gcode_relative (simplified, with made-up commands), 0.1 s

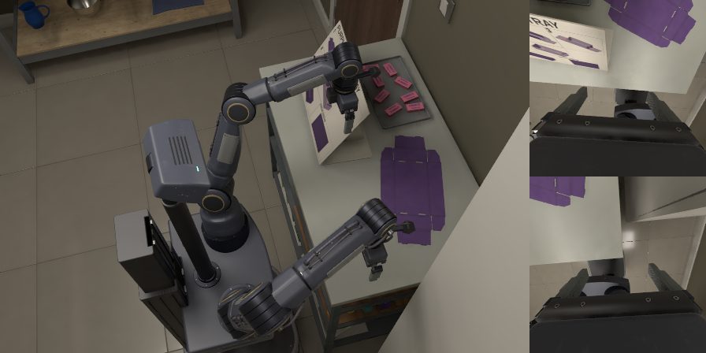R 408 -178 296, 0 0 -100, 0 -100 0, 110. L 473 238 350, 0 0 -100, 0 -100 0, 110. Base. Camera 118 -613 1545, 6 51 -86, 97 -23 -6

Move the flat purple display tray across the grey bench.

T1 G91 G1 X10.6 Y4.7 Z-6.9 A0.0 B0.0 C3.0 S110.0
T2 G91 G1 X0.3 Y0.0 Z-0.2
